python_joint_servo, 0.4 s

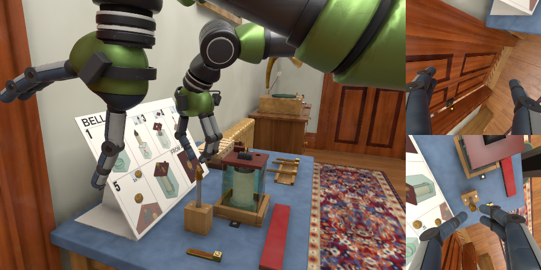R joints -40 32 57 -23 -63 -135, 568 146 188, -11 0 -99, -99 0 11, 21, tips 0 -19 145, 12 18 147, -12 18 146. L joints 24 8 106 0 -109 0, 563 435 291, 65 29 -71, -64 -29 -71, 126, tips 0 75 145, 12 -74 147, -12 -74 147. Torso joints 816. Base. Camera 230 579 378, 58 -77 -26, -80 -61 1
right.servo_j([-0.694, 0.555, 0.996, -0.408, -1.108, -2.350])
right.gripper.move(0.021)
right.move_thumb(0.000, -0.019, 0.145)
right.move_index(0.012, 0.018, 0.147)
right.move_middle(-0.012, 0.018, 0.146)
left.servo_j([0.416, 0.136, 1.855, 0.002, -1.901, 0.009])
left.gripper.move(0.126)
left.move_thumb(0.000, 0.075, 0.145)
left.move_index(0.012, -0.074, 0.147)
left.move_middle(-0.012, -0.074, 0.147)
torso.move(0.816)
base.move(0.000, 0.000, 0.000)

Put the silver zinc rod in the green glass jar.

right.servo_j([-0.693, 0.555, 0.984, -0.410, -1.093, -2.343])
right.gripper.move(0.020)
